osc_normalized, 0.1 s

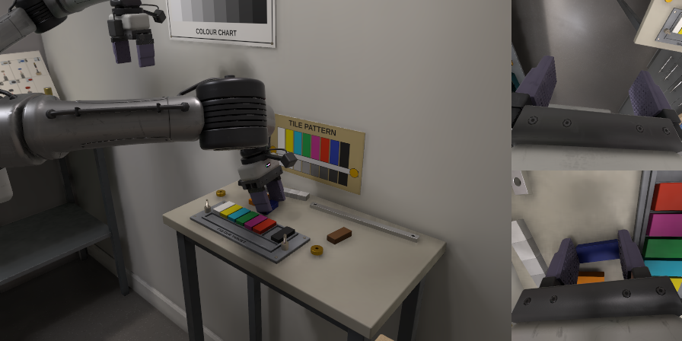R 542 -363 24, 5 -34 -94, -99 -16 1, 51. L 449 -11 331, 0 0 -100, 0 -100 0, 94. Base. Camera -92 -922 464, 67 63 -39, 68 -73 -3

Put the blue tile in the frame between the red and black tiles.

[-0.036, -0.036, 0.056, 0.000, 0.000, -0.020, 0.14, 0.000, 0.000, 0.000, 0.000, 0.000, 0.000, -1.00, 0.000, 0.000, 0.000]
